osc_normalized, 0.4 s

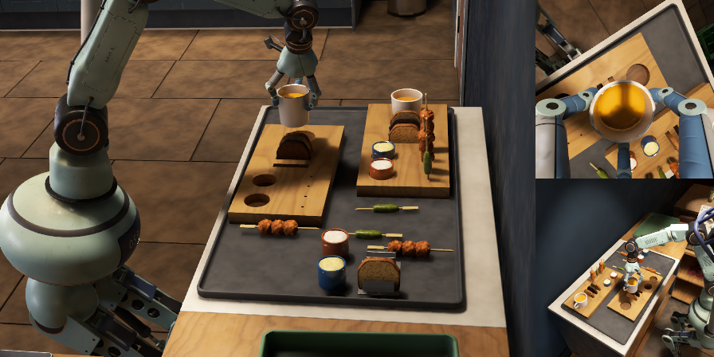R 417 220 988, -14 26 -95, 89 46 -1, 73, tips 0 -48 146, 38 21 146, -38 20 146. Base. Camera 717 -1623 1837, -18 85 -50, 98 16 -7

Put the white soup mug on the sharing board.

[-0.010, 0.396, -0.179, -0.005, 0.006, 0.412, 0.18, 0.000, 0.000, 0.000, 0.000, 0.000, 0.000, 0.000, 0.000, 0.000, 0.000, 0.000, 0.000]
